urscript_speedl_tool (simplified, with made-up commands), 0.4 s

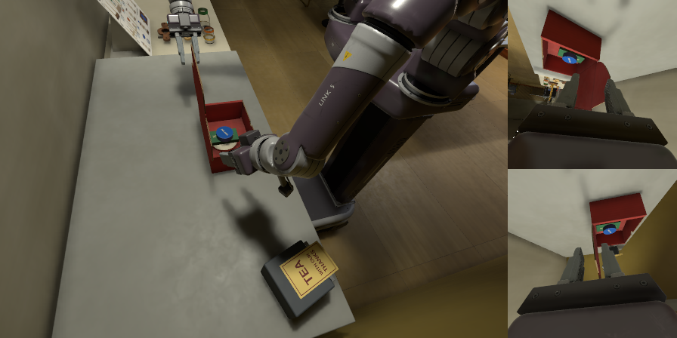R -166 421 712, 19 71 -68, 96 2 29, 34. L -5 432 350, -45 70 56, -79 -1 -61, 48. Base. Camera 615, 7 81 58, 100 -9 0

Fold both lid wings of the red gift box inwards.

right: speedl(in_tool([0.000, -0.001, 0.001, 0.00, 0.00, 0.00]), a=5)
right: rq_move(163)
left: speedl(in_tool([-0.035, 0.119, -0.002, 0.57, 0.02, 0.58]), a=5)
left: rq_move(146)
set_base([0.000, 0.000, 0.000])
